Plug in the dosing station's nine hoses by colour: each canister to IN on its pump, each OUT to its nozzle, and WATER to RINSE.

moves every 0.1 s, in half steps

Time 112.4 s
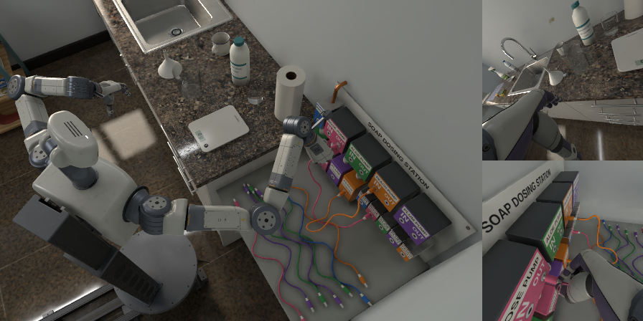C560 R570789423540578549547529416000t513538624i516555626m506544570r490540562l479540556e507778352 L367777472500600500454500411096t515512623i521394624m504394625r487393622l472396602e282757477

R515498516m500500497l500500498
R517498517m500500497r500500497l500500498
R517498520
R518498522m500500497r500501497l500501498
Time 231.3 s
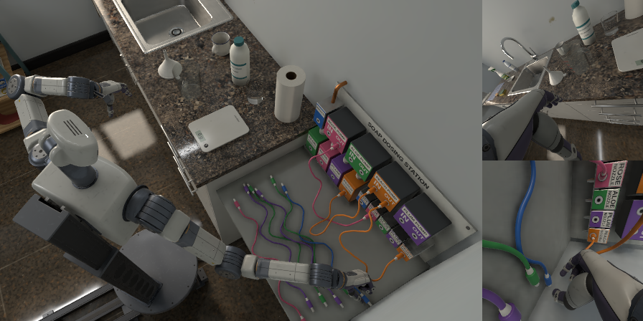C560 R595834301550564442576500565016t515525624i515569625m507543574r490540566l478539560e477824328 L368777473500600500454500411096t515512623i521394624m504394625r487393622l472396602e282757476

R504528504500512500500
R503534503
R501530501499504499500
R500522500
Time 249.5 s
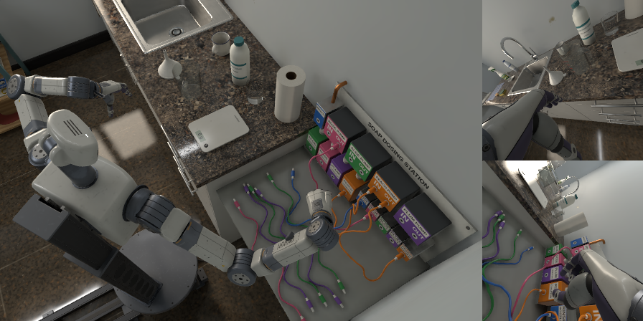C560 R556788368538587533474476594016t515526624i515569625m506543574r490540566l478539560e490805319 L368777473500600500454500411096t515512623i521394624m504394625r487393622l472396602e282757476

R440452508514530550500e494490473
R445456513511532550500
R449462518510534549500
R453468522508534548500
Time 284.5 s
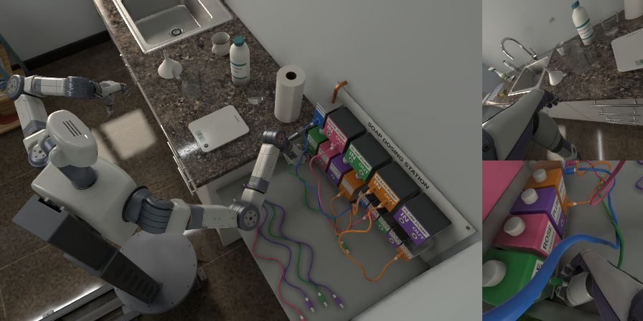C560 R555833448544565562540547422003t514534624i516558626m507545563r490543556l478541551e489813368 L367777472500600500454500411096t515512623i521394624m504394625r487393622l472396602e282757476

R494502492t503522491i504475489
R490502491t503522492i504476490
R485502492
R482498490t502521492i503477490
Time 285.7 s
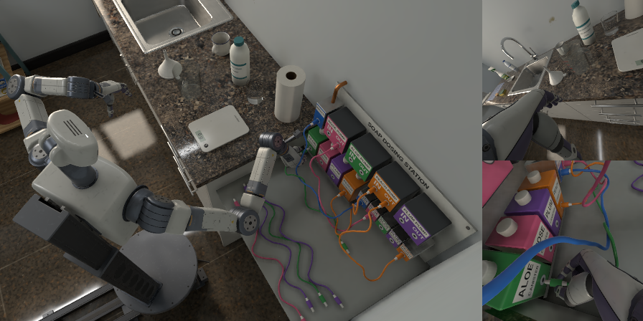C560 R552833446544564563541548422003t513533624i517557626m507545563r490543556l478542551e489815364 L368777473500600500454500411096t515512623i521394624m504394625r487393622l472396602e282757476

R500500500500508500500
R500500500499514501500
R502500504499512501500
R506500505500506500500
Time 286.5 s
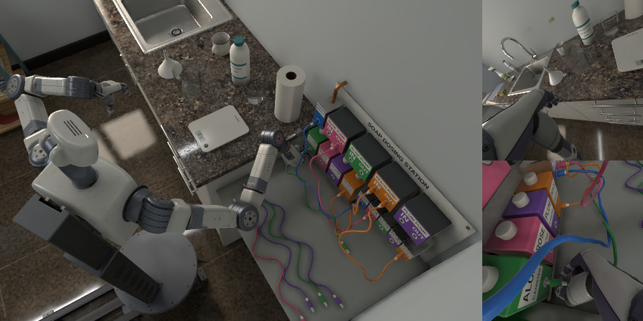C560 R554833447548564559535548419003t513533624i517557626m507545563r490543556l478542551e488814368 L368777473500600500454500411096t515512623i521394624m504394625r487393622l472396602e282757476

hold
R504500504t505526490i504473488
R506498508t505527489i504472487
R506496514t505528489
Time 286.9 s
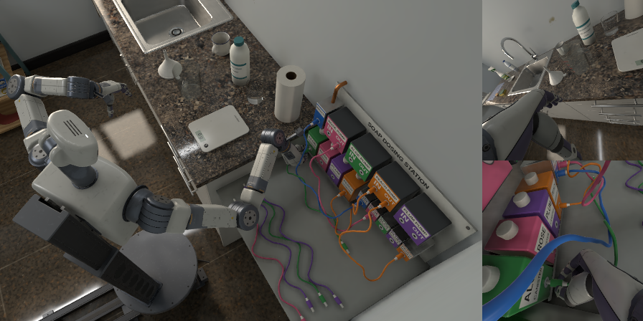C560 R554833447548565559535548419003t513533624i516557626m507545563r490543556l478542551e488814369 L368777473500600500454500411096t515512623i521394624m504394625r487393622l472396602e282757476

R508498518e504488514
R509500516
R508500512
Ri506470486
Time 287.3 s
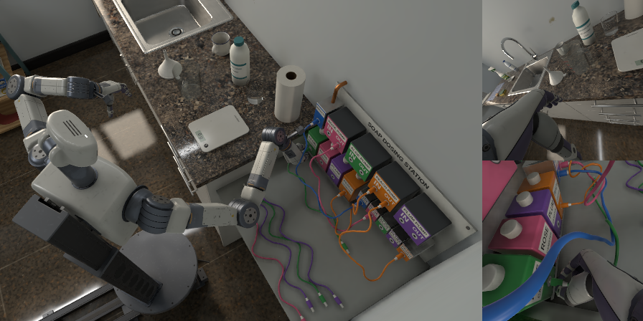C560 R555832448548565559535547419002t513534624i516558626m507545563r490543556l478541551e489812370 L368777472500600500454500411096t515512623i521394624m504394625r487393622l472396602e282757476

hold
hold
R500502500t505526490i505472487
R494502492t505524491i505473488
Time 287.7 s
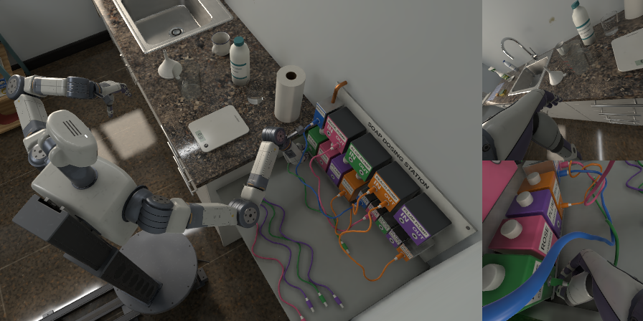C560 R555832448548565559535547419002t513534624i516558626m507545563r490543556l478542551e489813370 L367777472500600500454500411096t515512623i521394624m504394625r487393622l472396602e282757476

R490504491t504524491
R487502491t504523491i504475489
R484500488
R484500488t503523492i504476490
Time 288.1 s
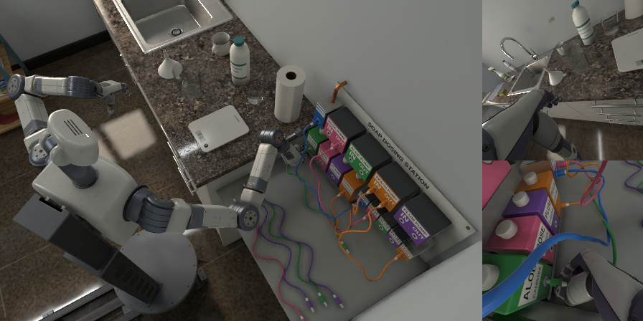C560 R553833447548564559535548419003t514533624i516557626m507545563r490543556l478542551e489814367 L368777473500600500454500411096t515512623i521394624m504394625r487393622l472396602e282757476

R491500492
hold
hold
hold
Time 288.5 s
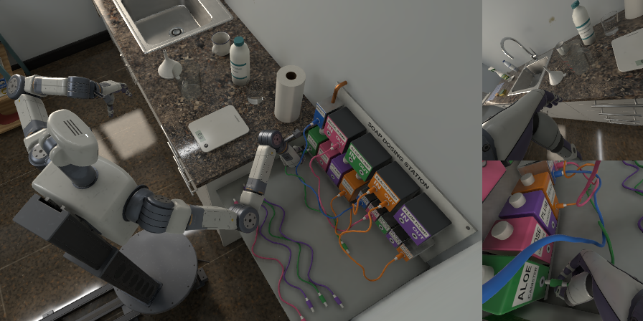C560 R551833445548564559535548419003t513532625i516557626m507545563r490543556l478542551e488815366 L368777473500600500454500411096t515512623i521394624m504394625r487393622l472396602e282757476

hold
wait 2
R501498501501500499500
R503496503503502497500
R504496504503502497500
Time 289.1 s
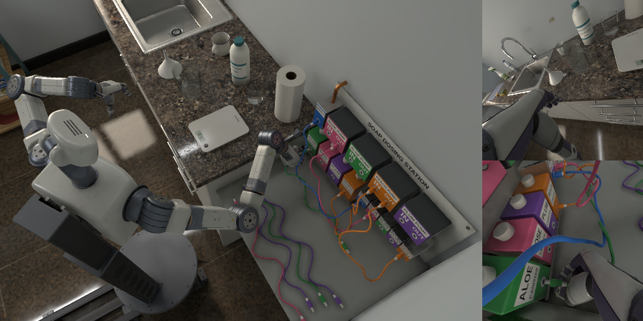C560 R552832446550563560535548420003t513532625i516557626m507545563r490543556l478542551e488815366 L368777473500600500454500411096t515512623i521394624m504394625r487393622l472396602e282757476

R506498505
R509500505
R509500505
R506500503
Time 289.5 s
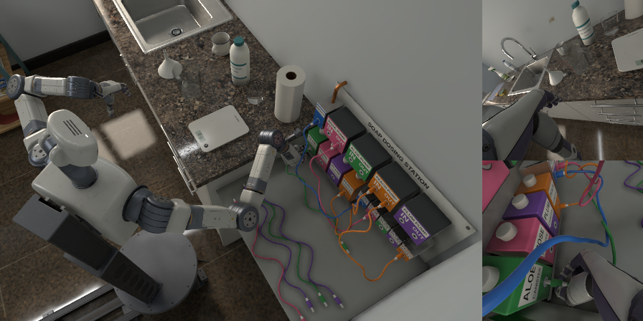C560 R553832447550563560535548420003t512533625i516557626m507545563r490543556l478542551e488814367 L368777473500600500454500411096t515512623i521394624m504394625r487393622l472396602e282757476

hold
hold
R497500497
R490500493
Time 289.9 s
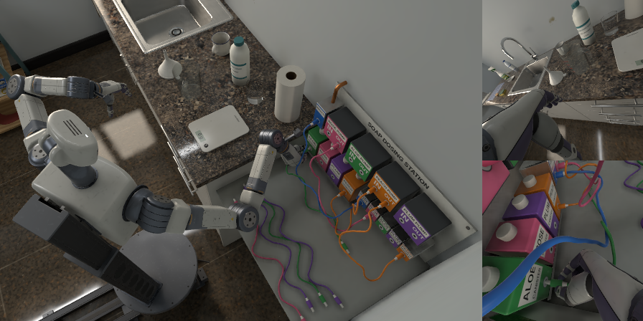C560 R553832446550563560535548420003t512533625i516557626m507545563r490543556l478542551e488814367 L368777473500600500454500411096t515512623i521394624m504394625r487393622l472396602e282757476

R490500493
hold
hold
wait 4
R500504500
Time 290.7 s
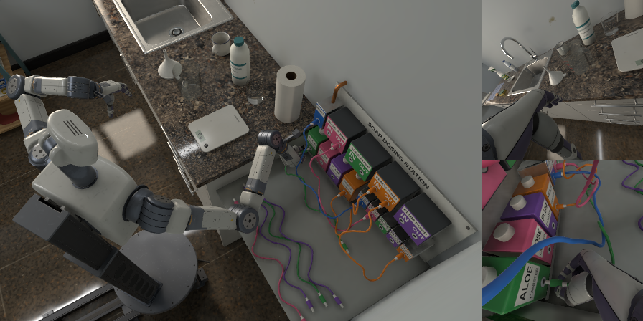C560 R552832446550563560535548420003t512533625i516557626m507545563r490543556l478542551e488815366 L368777473500600500454500411096t515512623i521394624m504394625r487393622l472396602e282757476

R501506501
R504506504
R507502504
R509500505
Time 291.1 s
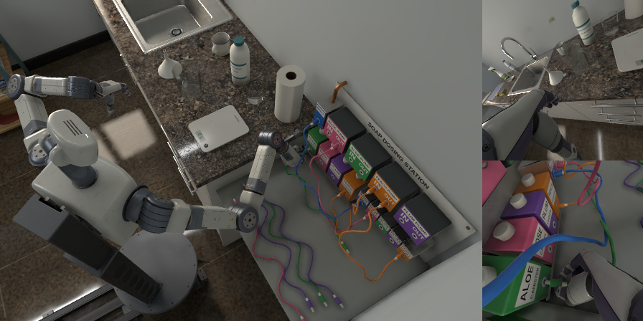C560 R552833446550563560535548420003t512533625i516557626m507545563r490543556l478542551e488815366 L368777473500600500454500411096t515512623i521394624m504394625r487393622l472396602e282757476

R509500505
hold
hold
hold
R504500504t505528489i505472487
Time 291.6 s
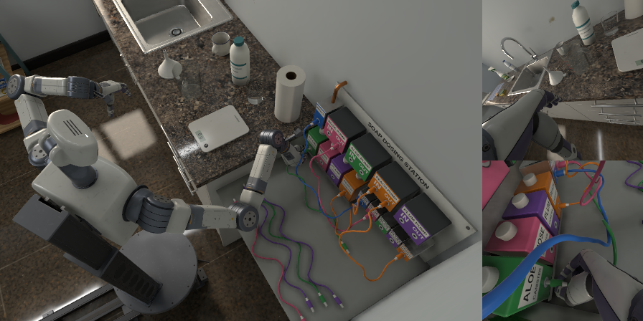C560 R554833447550563560535548420003t512533625i516557626m507545563r490543556l478542551e488814367 L368777473500600500454500411096t515512623i521394624m504394625r487393622l472396602e282757476

R506498508t506529488i506471486
R508498512
R508498518t506529488
R509498516
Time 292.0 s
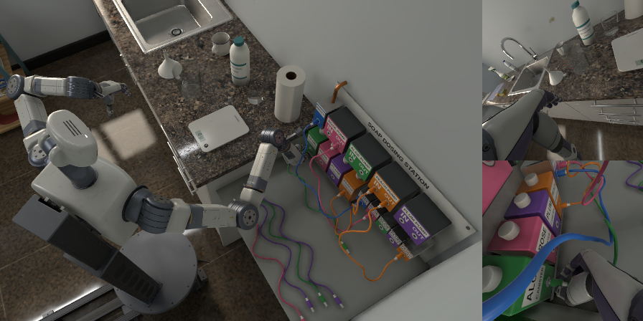C560 R555832448550563559535548420003t513533624i516557626m507545563r490543556l478542551e488814369 L368777472500600500454500411096t515512623i521394624m504394625r487393622l472396602e282757476

R508500512
R506498511
hold
hold
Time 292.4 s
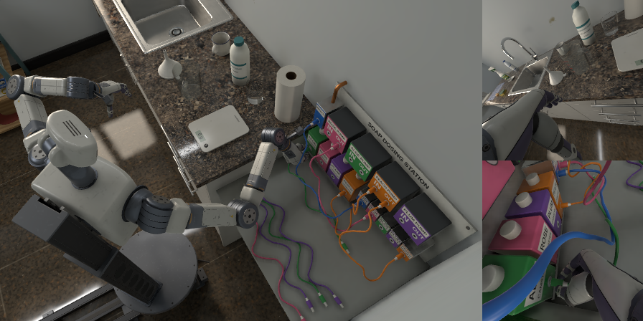C560 R555832448550563559535548419002t512534624i516558626m507545563r490543556l478541551e488813370 L367777472500600500454500411096t515512623i521394624m504394625r487393622l472396602e282757476

R504500504
R503502497t505521493i504478491m500500502r500499502l500500501
Rt503506498i501494497m500499507r500499504l501498505
R500502500500498500500t503496500i500506499m500499506r500496507
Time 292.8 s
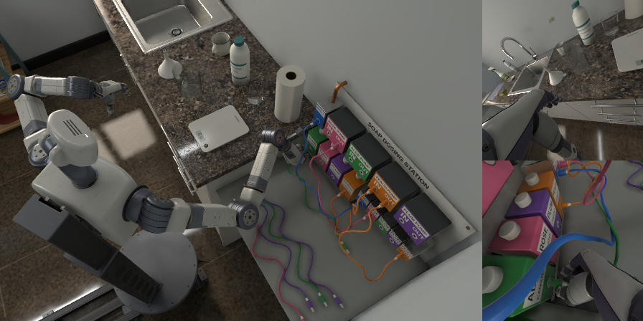C560 R555833448550563560535548420003t513533624i516559626m507544567r490542559l479540554e488814369 L368777473500600500454500411096t515512623i521394624m504394625r487393622l472396602e282757476

R496500499497490506500t503495500i499507499m500499508r500498508l501498507e509494490
R490502496494482513500t503495500i499507499l500499505
R485502492492478515500t501497500m500499504l500500504
R485500492492478515500t500499500i500501500m499500502
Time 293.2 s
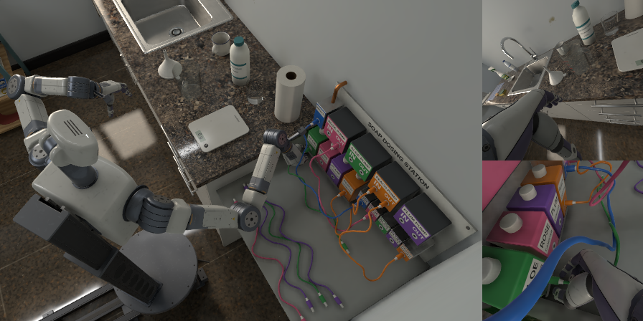C560 R552833447537569562541548422011t516528624i515566625m507543574r490540566l479539560e490813367 L368777473500600500454500411096t515512623i521394624m504394625r487393622l472396602e282757476

R490500496495484509500
Rl500500499
Rl500500499
Ri499499500
hold
Rt500501500
hold
R501500499t500505500i501495500
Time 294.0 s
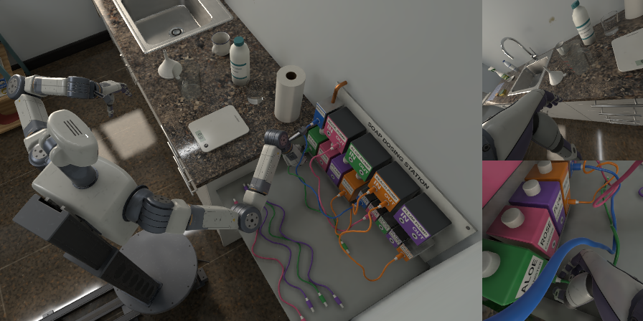C560 R551833447532571563544548424010t515529624i515565625m506543574r490540566l479539559e490812365 L368777473500600500454500411096t515512623i521394624m504394625r487393622l472396602e282757476

R501502499499502501500
Rt499504500
R501500499t499504500i500495500
R501500499t500504500
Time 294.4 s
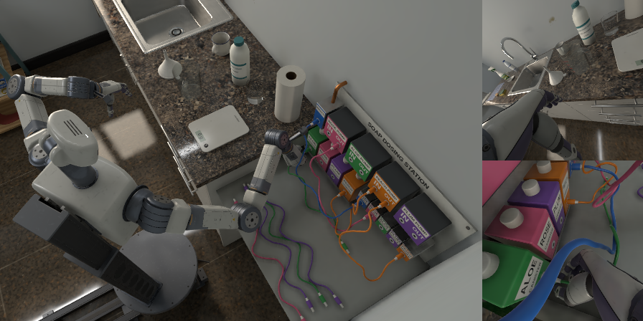C560 R552833447532571562543548423004t515533624i516560625m506543574r490540566l479539559e491812366 L368777473500600500454500411096t515512623i521394624m504394625r487393622l472396602e282757476

Rt500504500i500495500
Rt500504500i500495500
Rt500504500
Rt500503499i501496499
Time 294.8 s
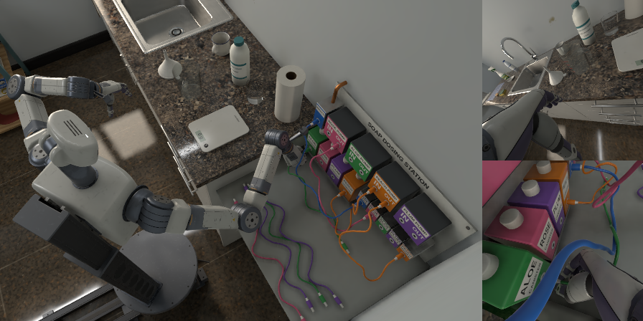C560 R552833446532571562543548423000t515537625i516556626m506543574r490540566l479539559e491812366 L368777473500600500454500411096t515512623i521394624m504394625r487393622l472396602e282757476

R501500501t501509497i502490496m500500498r500500499l500500499
R504500504t501514495i502485494m501500497r500500497l501500497
R507498507t501515495i502484494
R510494509i503484494m500500497r500500497
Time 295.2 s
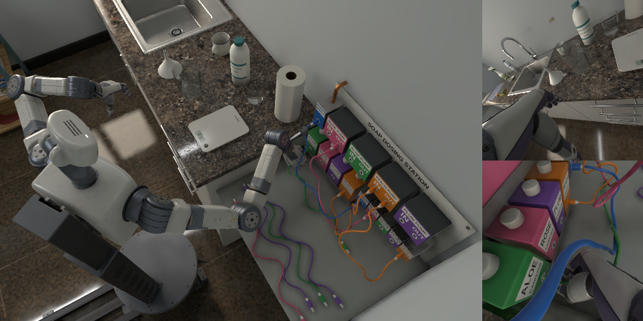C560 R552833447532572562542548423000t514539624i516555626m507544572r490540563l479539557e491812366 L368777473500600500454500411096t515512623i521394624m504394625r487393622l472396602e282757476

R513494512t502516494i503482493m500500497r500500497l501500498
R515494513t503517494i503480492m500500497l501500498
R518494516m500500497r500500497l500500498
R519492517m500500497l500500498
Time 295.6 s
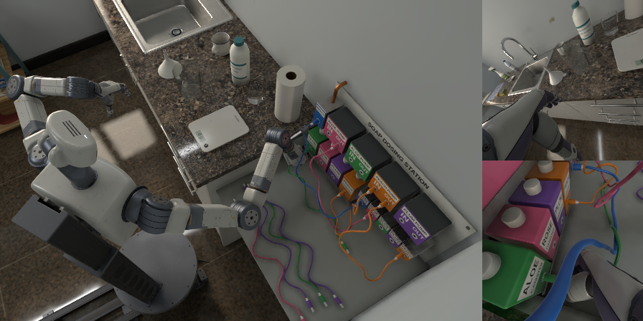C560 R552834447531573561541547422000t514541623i523555626m506544568r490540560l479539555e491811368 L367777472500600500454500411096t515512623i521394624m504394625r487393622l472396602e282757476

R524484521m500500497r500501497l500500498
R524476524i493486494m500500497l500501498
R523476526m500500497l500501498
Rm500501498r499501498
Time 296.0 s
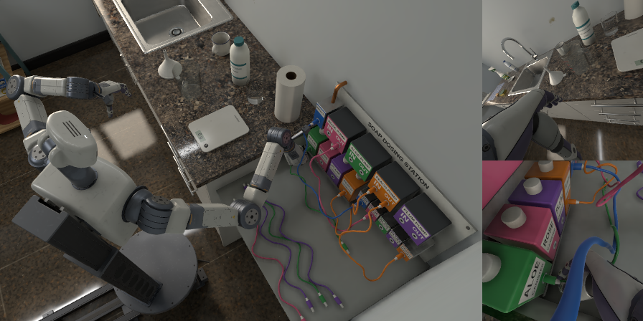C560 R553834448531573561541547422000t507545622i517553626m506544564r490541558l479540552e491811369 L367777472500600500454500411096t515512623i521394624m504394625r487393622l472396602e282757476

Ri502482492m500501498l500501499
Rr500501499
Rr500502499l500501499
hold
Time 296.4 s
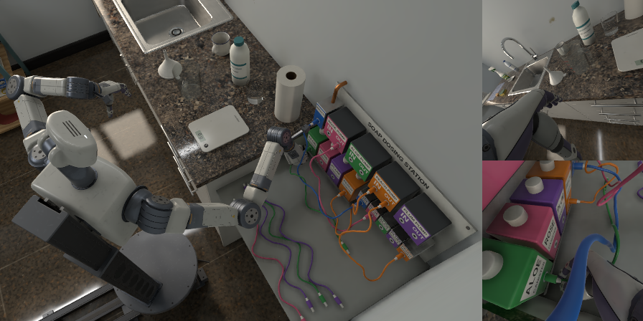C560 R553834448531573560541547422000t509546622i520554626m506545563r490543556l478541551e491811370 L367777472500600500454500411096t515512623i521394624m504394625r487393622l472396602e282757476

R519484515
R513486509
R507488501
R504490498
R501492496
